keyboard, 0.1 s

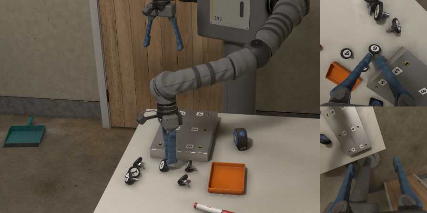R -19 682 1847, 0 100 0, -91 0 42, 124. L -8 937 1464, 3 99 -15, -26 15 96, 15. Camera 1776, -2 45 89, 100 5 0

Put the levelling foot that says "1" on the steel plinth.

L> r5 w1
